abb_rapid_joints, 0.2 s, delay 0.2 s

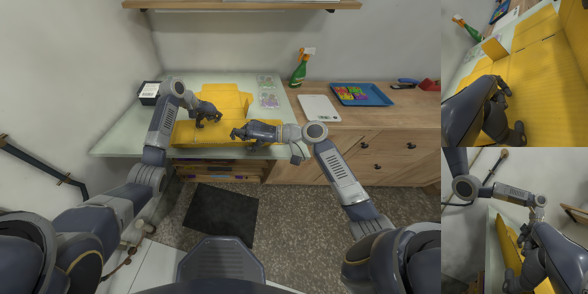R joints 58 44 -72 98 102 -63 -58, 460 -60 56, 14 56 -82, 20 79 58, 34, tips 16 13 110, 15 81 110, 6 44 75, -10 40 66, -21 39 60. L joints 3 51 -14 63 40 -87 -46, 609 63 2, 1 -1 -100, -48 88 -1, 33, tips 16 -14 109, 15 -80 110, 6 -43 74, -10 -40 66, -21 -39 60. Torso joints 504. Base. Camera 105 1 507, 60 1 -80, 2 -100 0
T_ROB_R: MoveAbsJ [58.4,43.8,-71.8,97.6,101.6,-62.6,-57.8], vmax, fine, tool0;
T_ROB_R: g_MoveTo 34.3;
T_ROB_R: Set_thumb [15.6,12.9,109.8];
T_ROB_R: Set_index [15.1,80.8,110.5];
T_ROB_R: Set_middle [6.1,43.6,74.7];
T_ROB_R: Set_ring [-9.7,39.8,66.3];
T_ROB_R: Set_little [-21.1,39.1,60.0];
T_ROB_L: MoveAbsJ [2.7,51.4,-13.7,62.9,39.7,-87.2,-46.0], vmax, fine, tool0;
T_ROB_L: g_MoveTo 33.4;
T_ROB_L: Set_thumb [15.8,-13.6,108.7];
T_ROB_L: Set_index [15.2,-80.5,109.9];
T_ROB_L: Set_middle [6.1,-43.4,74.2];
T_ROB_L: Set_ring [-10.0,-40.0,66.4];
T_ROB_L: Set_little [-21.3,-39.3,59.7];
Set_torso [504.3];
Set_base [0.0,0.0,0.0];

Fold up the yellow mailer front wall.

T_ROB_R: MoveAbsJ [63.0,44.3,-68.6,90.4,110.7,-72.0,-68.2], vmax, fine, tool0;
T_ROB_R: g_MoveTo 34.4;
T_ROB_R: Set_thumb [15.1,12.8,109.8];
T_ROB_R: Set_index [14.9,80.6,111.2];
T_ROB_R: Set_middle [6.5,43.3,74.3];
T_ROB_R: Set_ring [-9.8,39.7,66.2];
T_ROB_R: Set_little [-20.9,39.1,60.1];
T_ROB_L: MoveAbsJ [2.7,50.4,-13.8,62.1,39.8,-86.6,-46.8], vmax, fine, tool0;
T_ROB_L: g_MoveTo 35.7;
T_ROB_L: Set_thumb [18.3,-10.9,112.1];
T_ROB_L: Set_index [15.1,-79.5,110.5];
T_ROB_L: Set_middle [6.3,-43.3,74.6];
T_ROB_L: Set_ring [-10.2,-40.0,66.9];
T_ROB_L: Set_little [-21.0,-39.4,59.7];
Set_torso [502.9];
